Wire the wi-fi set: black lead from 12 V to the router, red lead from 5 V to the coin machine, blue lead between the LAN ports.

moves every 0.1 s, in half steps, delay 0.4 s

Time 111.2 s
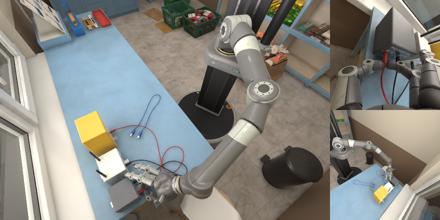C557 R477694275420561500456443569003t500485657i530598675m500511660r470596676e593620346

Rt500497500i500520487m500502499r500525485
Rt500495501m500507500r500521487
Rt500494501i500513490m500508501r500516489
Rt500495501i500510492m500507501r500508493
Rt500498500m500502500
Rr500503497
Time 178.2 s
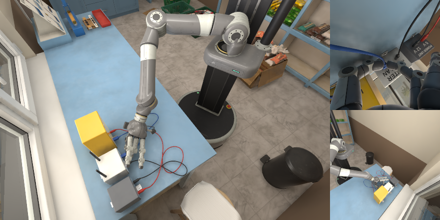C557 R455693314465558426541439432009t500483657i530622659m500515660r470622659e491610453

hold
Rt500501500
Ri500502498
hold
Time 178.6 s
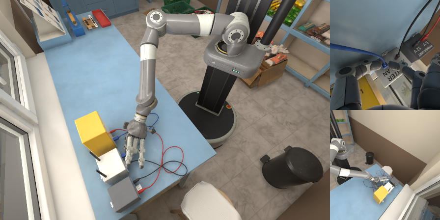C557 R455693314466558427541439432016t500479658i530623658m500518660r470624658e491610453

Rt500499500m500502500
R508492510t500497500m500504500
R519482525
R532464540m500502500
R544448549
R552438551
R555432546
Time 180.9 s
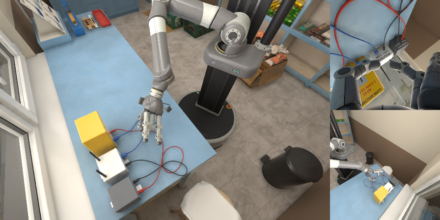C557 R475669331465559427541440432022t500477658i530623659m500521660r470624658e497591473

done
